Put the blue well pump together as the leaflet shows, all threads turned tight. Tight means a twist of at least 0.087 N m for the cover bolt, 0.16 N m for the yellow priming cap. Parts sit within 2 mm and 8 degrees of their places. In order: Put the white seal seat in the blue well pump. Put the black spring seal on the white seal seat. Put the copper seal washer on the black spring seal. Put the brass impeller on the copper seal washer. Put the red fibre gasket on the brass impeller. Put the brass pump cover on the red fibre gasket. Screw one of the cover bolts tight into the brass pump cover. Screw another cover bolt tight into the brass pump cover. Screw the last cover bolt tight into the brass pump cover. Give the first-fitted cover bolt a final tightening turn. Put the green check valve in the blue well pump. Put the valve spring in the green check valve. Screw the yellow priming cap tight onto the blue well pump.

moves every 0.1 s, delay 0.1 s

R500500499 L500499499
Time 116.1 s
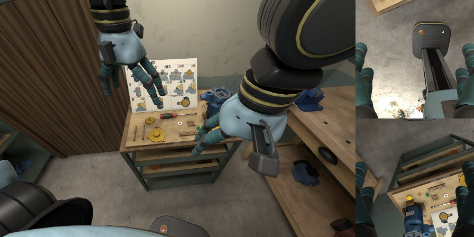C547 R527559282500600500403500526112t519434631i519566631m481566631r481434631e599518262 L473548318500600500597500474112t519566631i519434631m481434631r481566631e405510287 E515547

hold
hold
hold
L501500498
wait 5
B501498503
B503494510
B505489521
B508483532
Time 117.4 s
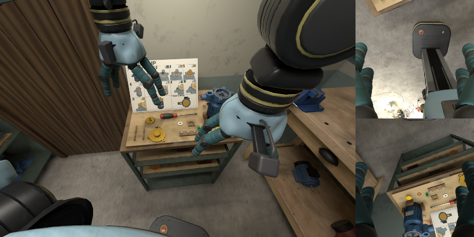C547 R527559282500600500403500526112t519434631i519566631m481566631r481434631e600518263 L473548318500600500597500474112t519566631i519434631m481434631r481566631e406510286 E515547

B512477542
B515472551
B517469559
B519465566
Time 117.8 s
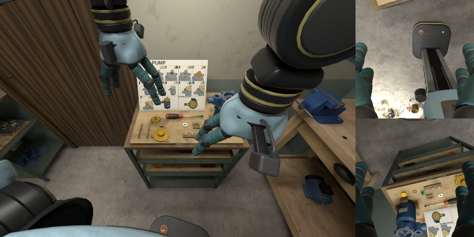C547 R527559282500600500403500526112t519434631i519566631m481566631r481434631e601518265 L474548318500600500597500474112t519566631i519434631m481434631r481566631e406510286 E515547

B520462572
B522460576
B523458579
B524457581
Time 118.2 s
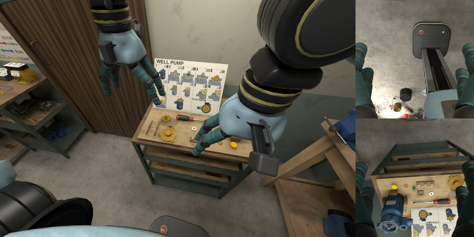C547 R527559282500600500403500526112t519434631i519566631m481566631r481434631e601518266 L473548318500600500597500474112t519566631i519434631m481434631r481566631e406510285 E515547

B524457582
B524458581
B523459578
B521461574
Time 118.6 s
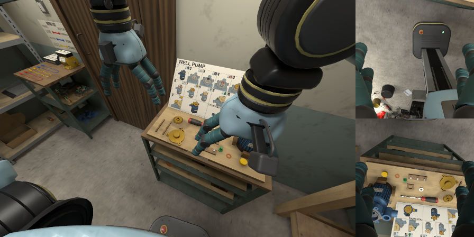C547 R527559282500600500403500526112t519434631i519566631m481566631r481434631e600518266 L473548318500600500597500474112t519566631i519434631m481434631r481566631e406510285 E515547

B520464568
B518468561
B515472554
B512476545
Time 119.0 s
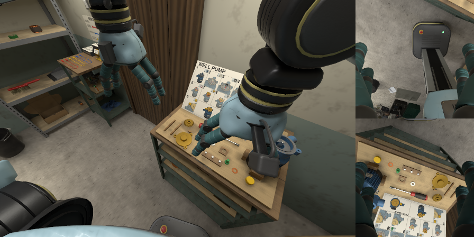C547 R527559282500600500403500526112t519434631i519566631m481566631r481434631e599518264 L473548318500600500597500474112t519566631i519434631m481434631r481566631e405510286 E515547

B510481536
B507486525
B504492515
hold
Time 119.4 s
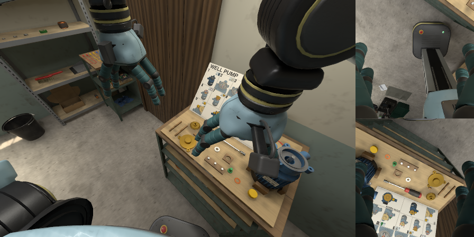C548 R527559282500600500403500526112t519434631i519566631m481566631r481434631e599517262 L473548317500600500597500474112t519566631i519434631m481434631r481566631e405510286 E515547

R499499498
hold
hold
hold
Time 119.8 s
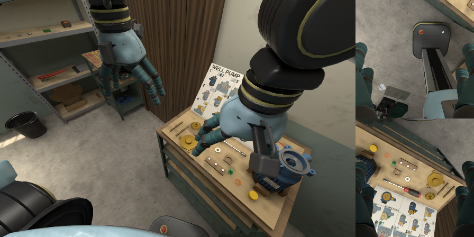C547 R527559282500600500403500526112t519434631i519566631m481566631r481434631e600517262 L473548317500600500597500474112t519566631i519434631m481434631r481566631e406510287 E515547

hold
hold
hold
E499500
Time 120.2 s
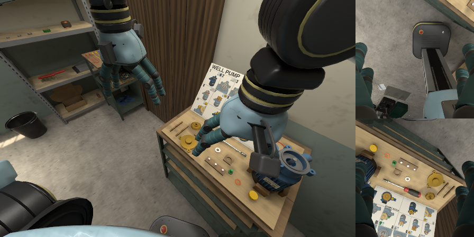C548 R527559282500600500403500526112t519434631i519566631m481566631r481434631e599518262 L473548318500600500597500474112t519566631i519434631m481434631r481566631e405510287 E515547

E486500
E459501
E425503
E397504
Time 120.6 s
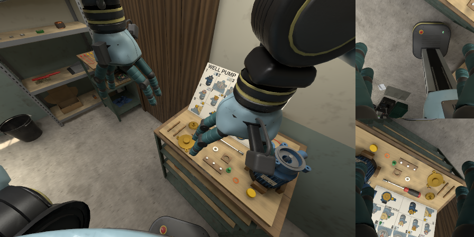C548 R522559284500600500402500518112t519434631i519566631m481566631r481434631e596517271 L466548315500600500599500483112t519566631i519434631m481434631r481566631e401510278 E510547

E383504
E389504
E413503
E448502
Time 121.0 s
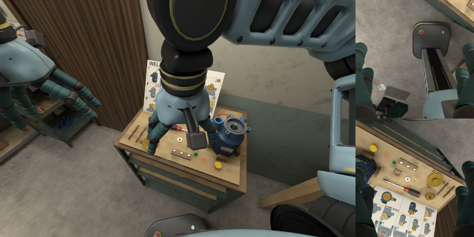C549 R496558289500600500404500471112t519434631i519566631m481566631r481434631e568517310 L431547290500600500596500529112t519566631i519434631m481434631r481566631e390510229 E483548

hold
hold
hold
hold
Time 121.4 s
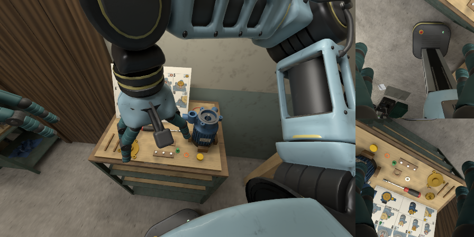C549 R488558287500600500409500459112t519434631i519566631m481566631r481434631e557517318 L424547281500600500591500541112t519566631i519434631m481434631r481566631e391510215 E476549

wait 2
R501495499t500508500i500492500m500492500r500508500
R501491500t500512500i500488500m500488500r500512500
R500492502t500511500i500489500m500489500r500511500
R500499506t500511499i500490499m500490499r500510499
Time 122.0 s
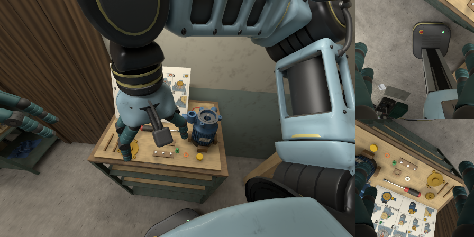C549 R488557288500600500409500459097t519444631i519557632m481557632r481443632e557517317 L424547281500600500591500541112t519566631i519434631m481434631r481566631e391510214 E476549

R498512514t500511499i500489499m500489499r500511499
R496524522500501500500t500511493i500489496m500489496r500511496
R495533528501502500500t500514486i500488489m500488489r500512489
R494538530501503501500t500516483i500483482m500483482r500517482
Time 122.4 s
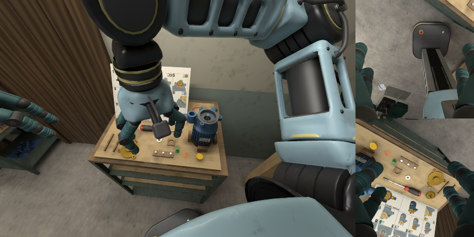C549 R487561292500600499408500460070t519458627i519544629m481544629r481456629e558520320 L424547281500600500591500541112t519566631i519434631m481434631r481566631e391510215 E476549

R494540531502503501500t500513486i500486484m500485484r500514484e504518508
R494541531502504501500t500509491i500489488m500489488r500511488
R494542531502504501500t500508496i500491493m500491493r500509493
R494542531503504501500t500503498i500492496m500493496r500508496
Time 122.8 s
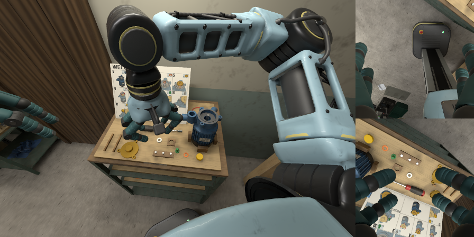C549 R485572301500600500407500462039t519474611i519528613m481528613r481472613e558525321 L424547281500600500591500541112t519566631i519434631m481434631r481566631e391510214 E476549

R494542531503504501500t500503499i500497498m500498498r500503498
R494542531503505501500t500501499i500499499m500499499r500501499
R494542531503505501500t500503499i500497498m500497498r500503498
R494542531503505501500t500500501i500499500m500499500r500501500e497517505
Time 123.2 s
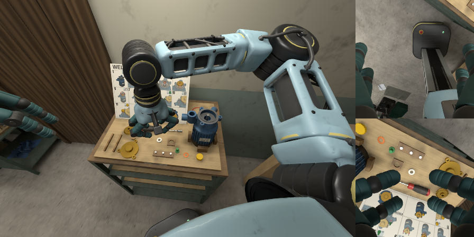C549 R483586312499600503405500467028t519478609i519522609m481523609r481478609e558533324 L424547281500600500591500541112t519566631i519434631m481434631r481566631e391510214 E476549

R494542531503505501500t500502499i500496498m500496498r500504498e497517505
R494542532503505501500t500500501i500500501m500499501r500500501e494516504
R494542532503505501500m500500501
R493542532503505501500
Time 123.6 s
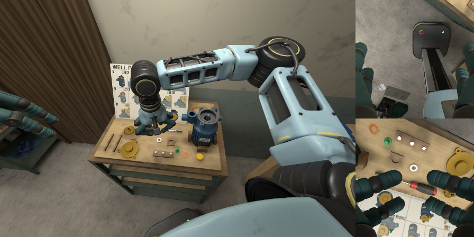C549 R481600322499600505404500473024t519480609i519520608m481520608r481480608e557538326 L424547281500600500591500541112t519566631i519434631m481434631r481566631e391510214 E476549

R493542531502505501500
R493541531502504501500
R494542531502504501500t500500499
R494543530503504502500
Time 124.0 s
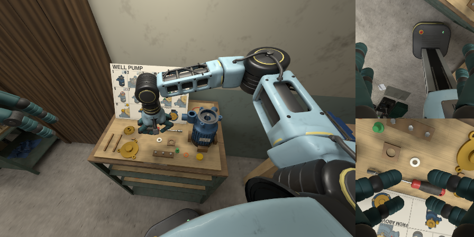C549 R478613332499600506403501477025t519479610i519521609m481521609r481479609e554544327 L424547281500600500591500541112t519566631i519434631m481434631r481566631e391510214 E476549

R495545527503504501500e488519501
R495545524503504501500
R496543518
R497537512502502501500
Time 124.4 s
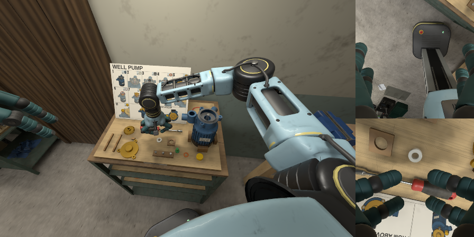C549 R477625340499600508402500481025t519479609i519521609m481521609r481479609e551549327 L424547281500600500591500541112t519566631i519434631m481434631r481566631e391510214 E476549

R499526506
hold
hold
hold
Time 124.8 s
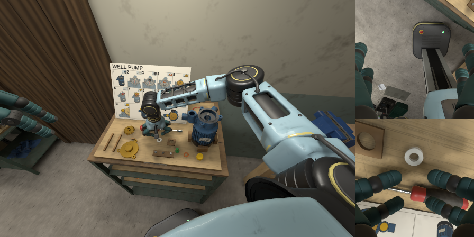C549 R476634343499600510401500483025t519479609i519521609m481521609r481479609e548554327 L424547281500600500591500541112t519566631i519434631m481434631r481566631e391509214 E476549

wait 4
R501499499
hold
hold
R501509499
R501519498
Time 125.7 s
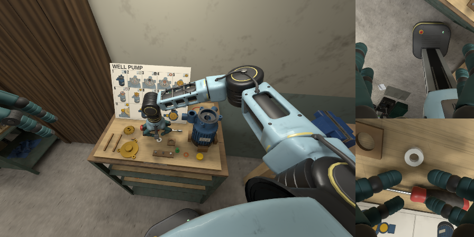C549 R476635343498599510401500483025t519479609i519521609m481521609r481479609e548554327 L424547281500600500591500541112t519566631i519434631m481434631r481566631e391510214 E476549

R502525498
R501525499
R501518499
hold
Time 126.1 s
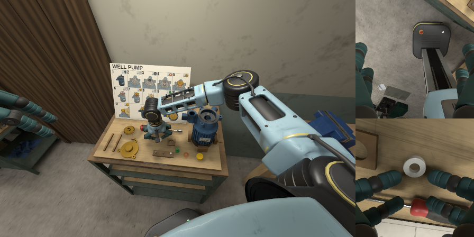C549 R476642343498600510401500483025t519479609i519521609m481521609r481479609e547558327 L424547281500600500591500541112t519566631i519434631m481434631r481566631e391509214 E476549

hold
hold
hold
Rt500505500i500495500m500495500r500505500
hold
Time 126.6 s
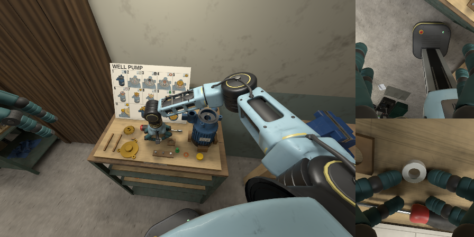C549 R476644343498599510401500483023t519480609i519520609m481520609r481480609e547558327 L424547281500600500591500541112t519566631i519434631m481434631r481566631e391510214 E476549

Ri500495500m500495500r500505500
Rt500505500i500495500m500495500r500505500
Rt500499500i500500499m500495500r500505500
Ri500501500m500495500r500505500
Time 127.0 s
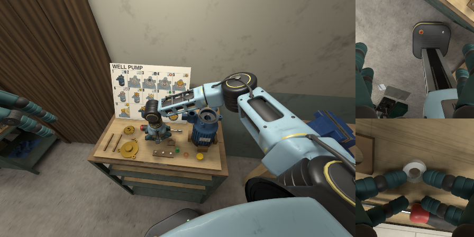C549 R476643343498599510401500483015t519485609i519516609m481514609r481486609e547558327 L424547281500600500591500541112t519566631i519434631m481434631r481566631e391510214 E476549

Rm500495500r500505500
Rm500495500r500505500
R501501499m500495500r500505500
Rm500495500r500505500
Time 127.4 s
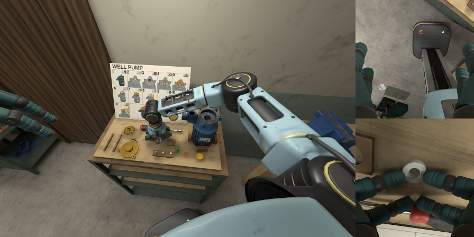C549 R476643343498599510401500483017t519483609i519516609m481508609r481492609e547558327 L424547281500600500591500541112t519566631i519434631m481434631r481566631e391510214 E476549

Rt500502499i500498499m500499498r500501498
R501501500t500503499i500495498m500497497r500503497
hold
Rt500503499i500495498
Ri500495498m500496498r500504498
Rt500504498i500494497m500496497r500504497
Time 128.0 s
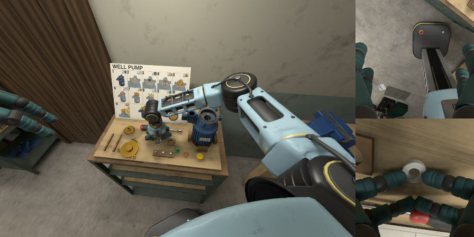C549 R476644343498600510401500483015t519484608i519515608m481506608r481494608e547559327 L424547281500600500591500541112t519566631i519434631m481434631r481566631e391510214 E476549

Rm500495497r500505497
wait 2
R501487499
R501471499500501500500
R503450498500502500500e511475502
R505436497500504500500e514468501
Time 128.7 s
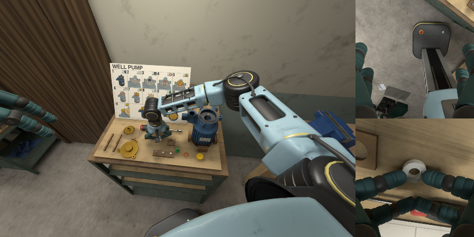C549 R476637343498600510401500484015t519484608i519515609m481506608r481494608e548555327 L424547281500600500591500541112t519566631i519434631m481434631r481566631e391509214 E476549

R510429496500505500500e519464500
R514426496500507500500
R523427497500508500500
R531430497499508500500
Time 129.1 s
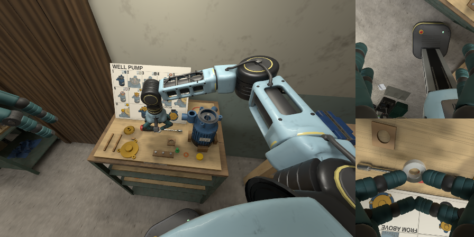C549 R480615342498599510401499490015t519484608i519515609m481506608r481494608e555545327 L424547281500600500591500541112t519566631i519434631m481434631r481566631e391510214 E476549

R542436498499509499500
R551443499499509499500e546479489
R559453501500509499500i500493496e553484485
R566463502500509499500e557491481
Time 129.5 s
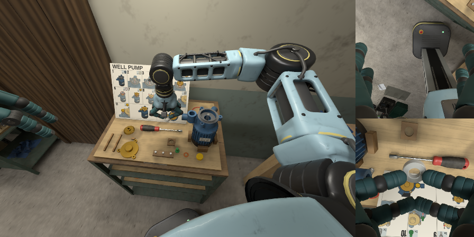C549 R494597342499599510400499499015t519484608i519515609m481506608r481494608e570538324 L424547281500600500591500541112t519566631i519434631m481434631r481566631e391510214 E476549

R571474503499509499500e561498476
R575484504499509499500
R575494504499508499500
R572502503499507499500
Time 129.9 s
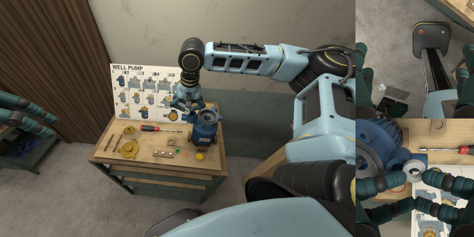C549 R513591343500599510400499507015t519484608i519515609m481506608r481494608e584538318 L424547281500600500591500541112t519566631i519434631m481434631r481566631e391510214 E476549

R558508503500506499500
R543511502
R525510501
R513506500
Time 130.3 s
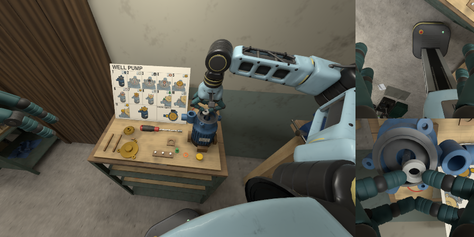C549 R531593345501600510401500513015t519484608i519515609m481506608r481494608e600544307 L424547281500600500591500541112t519566631i519434631m481434631r481566631e390510214 E476549

hold
hold
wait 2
R500500499
R500503499
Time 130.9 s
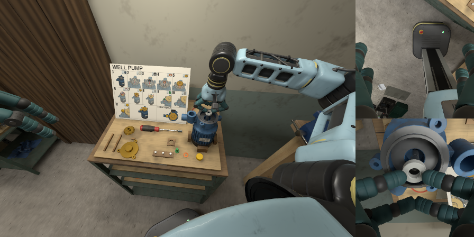C549 R533594344502600510401500514015t519484608i519515609m481506608r481494608e601544307 L424547281500600500591500541112t519566631i519434631m481434631r481566631e391510214 E476549

R500505500
R500507499
R500507499
R500507499
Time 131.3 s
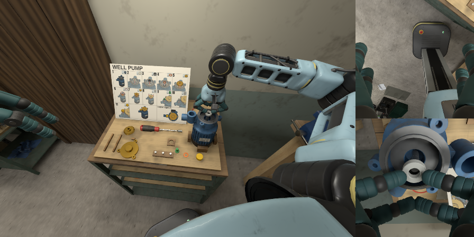C549 R533596345502599510401500514015t519484608i519515609m481506608r481494608e601545307 L424547281500600500591500541112t519566631i519434631m481434631r481566631e391510214 E476549

R500507499
R500507499
R500507499
R500505499
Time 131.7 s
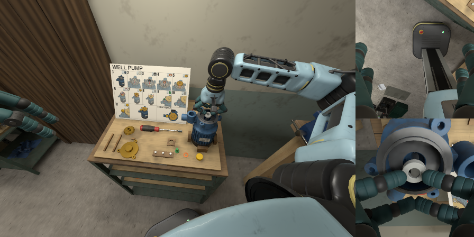C549 R532598345502600510401500514015t519484608i519515609m481506608r481494608e601545307 L424547281500600500591500541112t519566631i519434631m481434631r481566631e391510214 E476549

R500503499
hold
hold
hold
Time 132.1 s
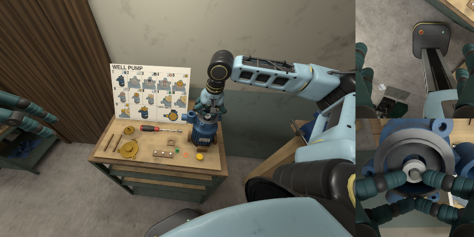C549 R532599345502600510401500514015t519484608i519515609m481506608r481494608e601546307 L424547281500600500591500541112t519566631i519434631m481434631r481566631e391510214 E476549

hold
hold
hold
R500499498
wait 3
Rt500502499i500495497m500497498r500503498
Rt500501500i500499500m500499500r500501500
Rt500498500i500502500m500502500r500498500
Rt500496500i500504500m500504500r500496500
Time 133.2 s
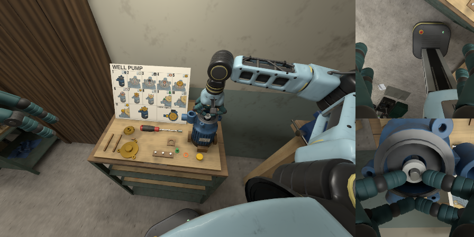C549 R532599344502600510401500514015t519484609i519515609m481506609r481494609e601546307 L424547281500600500591500541112t519566631i519434631m481434631r481566631e391510214 E476549

Rt500493500i500507500m500510500r500490500
Rt500497500i500504500m500512500r500488500
Rm500510500r500490500
Rm500506500
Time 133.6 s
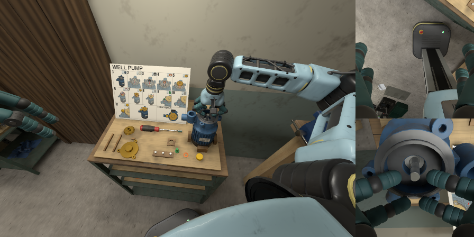C549 R532599345502600510401500514025t519479609i519520609m481516609r481483609e601546307 L424547281500600500591500541112t519566631i519434631m481434631r481566631e391510214 E476549

hold
hold
R500497499
R500489499
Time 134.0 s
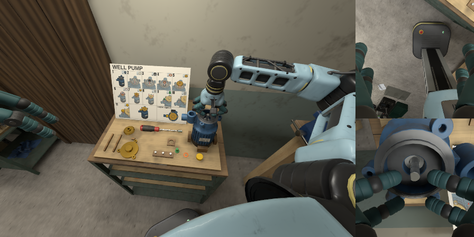C549 R532599345502600510401500514025t519479608i519520609m481520609r481480609e601546307 L424547281500600500591500541112t519566631i519434631m481434631r481566631e391510214 E476549

R500482499
R500478499
R500480499
R500486499
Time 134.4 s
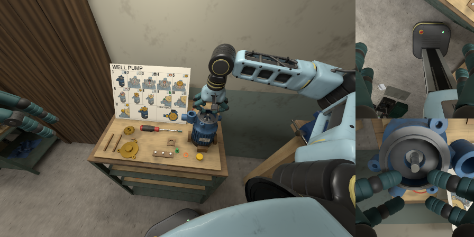C549 R532593345501599510401500514025t519479608i519520609m481520609r481480609e601545307 L424547281500600500591500541112t519566631i519434631m481434631r481566631e391510214 E476549

hold
hold
hold
hold
R500491500t500493503i500507503m500507503r500493503
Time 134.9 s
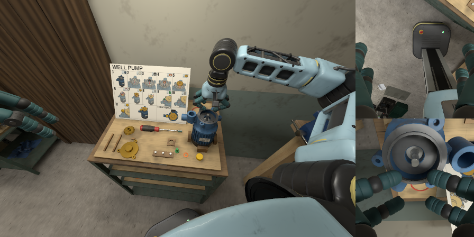C549 R532592345502600510401500514025t519479608i519520609m481520609r481480609e601544307 L424547281500600500591500541112t519566631i519434631m481434631r481566631e391510214 E476549

R501483502t500481515i500521517m500521517r500479517
R505480512500502501500t500479521i500523521m500523521r500477521
R510483524499505501500i500518516m500518516r500482516e495492503
R515493540499512502500t500493508i500509508r500491508
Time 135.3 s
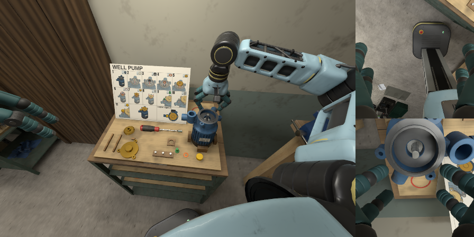C549 R534587348501600509401500515068t519458628i519542628m481542628r481458628e600543307 L424547281500600500591500541112t519566631i519434631m481434631r481566631e391510214 E476549

R520504553499519502500t500497503
R521518561499527503500t500498501
R519530562499532503500
R513543557499536504500
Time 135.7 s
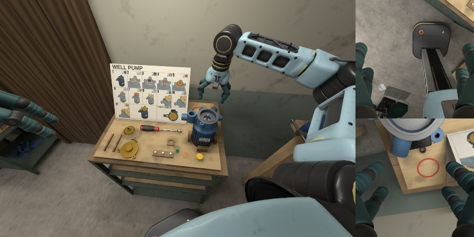C549 R539590365500600507408497539075t519455631i519546631m481546631r481454631e596542311 L424547281500600500591500541112t519566631i519434631m481434631r481566631e391510214 E476549

R506552550500537504500
R497560539501538505500
R488566529502538505500e475515518
R482569518502536505500
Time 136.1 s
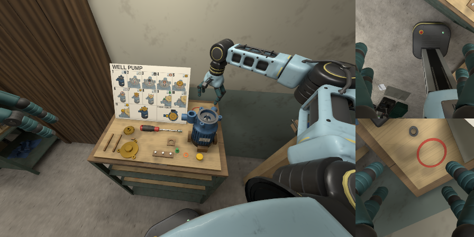C549 R539608379498600506430494572075t519455631i519546631m481546631r481454631e589546316 L424547281500600500591500541112t519566631i519434631m481434631r481566631e391510214 E476549

R478568510502532504500
R481560503502525503500
R486549499502517502500
R492532498502510502500
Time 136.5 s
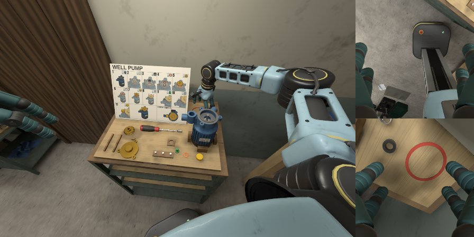C549 R534627382497600508455492589075t519455631i519546631m481546631r481454631e583552320 L424547281500600500591500541112t519566631i519434631m481434631r481566631e391510214 E476549

hold
hold
hold
R500500498500500500500
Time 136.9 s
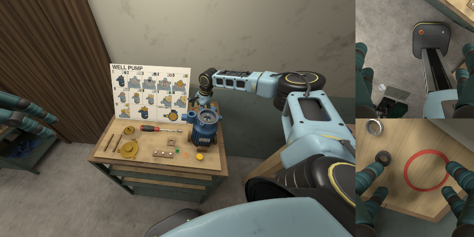C549 R533631382496600509459490591075t519455631i519546631m481546631r481454631e582554320 L424547281500600500591500541112t519566631i519434631m481434631r481566631e391510214 E476549

hold
R500501499
R501506499
R501511500
R502514500
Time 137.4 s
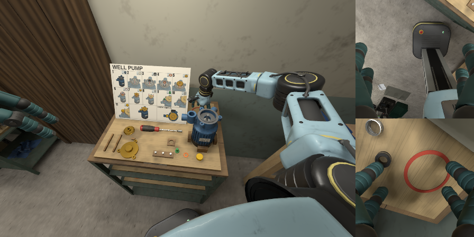C549 R533633382496600509458490590075t519455631i519546631m481546631r481454631e582554321 L424547281500600500591500541112t519566631i519434631m481434631r481566631e391510214 E476549

R501514500
R500510499
hold
hold
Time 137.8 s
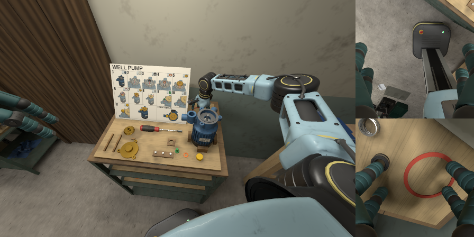C549 R533637382496600509458490590075t519455631i519546631m481546631r481454631e581556321 L424547281500600500591500541112t519566631i519434631m481434631r481566631e391510214 E476549

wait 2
R500501499
R500503499
R500505499
R500506499
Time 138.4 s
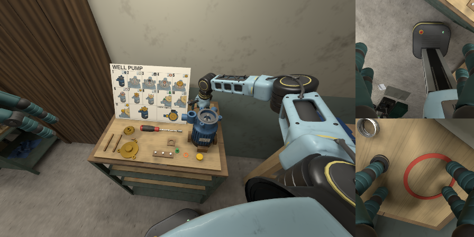C549 R533638382496600509459490590075t519455631i519546631m481546631r481454631e580556321 L424547281500600500591500541112t519566631i519434631m481434631r481566631e391510214 E476549

hold
R501503498
R500499499
hold
